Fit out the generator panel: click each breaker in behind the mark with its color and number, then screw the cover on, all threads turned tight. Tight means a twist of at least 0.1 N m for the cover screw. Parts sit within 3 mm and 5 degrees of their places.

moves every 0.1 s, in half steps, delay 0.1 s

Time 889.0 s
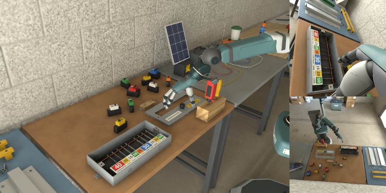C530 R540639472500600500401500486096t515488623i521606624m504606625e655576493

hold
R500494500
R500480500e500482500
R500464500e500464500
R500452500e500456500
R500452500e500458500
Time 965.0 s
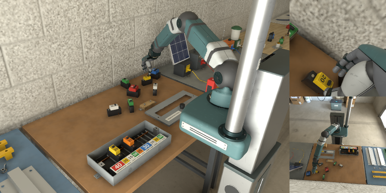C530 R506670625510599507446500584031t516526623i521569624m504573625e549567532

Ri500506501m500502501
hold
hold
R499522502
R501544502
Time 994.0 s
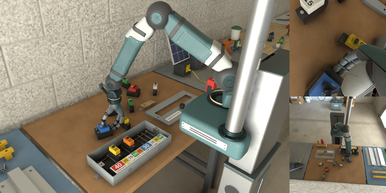C530 R459681491448580470570560540043t515517624i521575625m504575625e514548478

R480500519499438502500i500496500m500497500
R472500523499420502500
R467500519500410500500t500506499i500495499
R464500516500408500500
R463500512499408502500
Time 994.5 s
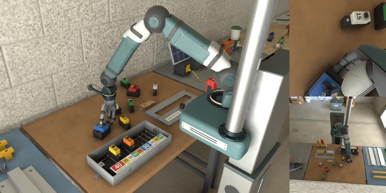C530 R454681495473580446536560571042t515517624i521574625m504575626e512552482

R465500506499408502500
R464500502499408502500
R463500497499408502500
R470500495500420500500
R479500494500438500500
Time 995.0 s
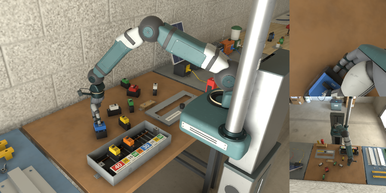C530 R445681496527580446464560571042t515517624i521574625m504575625e508562484

R487500494500460500500
R495500496499482502500
Rt500503500i500498500m500499500
R500500500500500500500t500501500i500501500m500501500
Rt500498500i500502500m500502500
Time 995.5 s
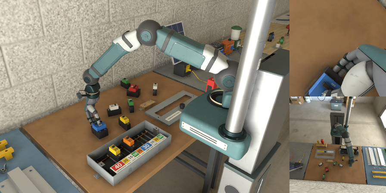C530 R444681495539580455447560560043t515517624i521574625m504575626e506565483

Rt500496500i500504500m500505500
Rt500494500i500507500m500508500
Rm500506500
Rt500498500
hold
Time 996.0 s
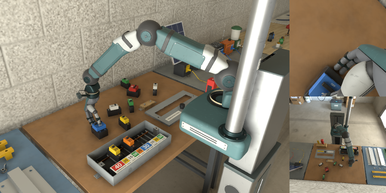C530 R443681495540580455448560560056t515511624i521581625m504582626e506566483

R502484501
R502460501
R502446499502502507500i500502500
R506448495507504519500
R513466491510506536500
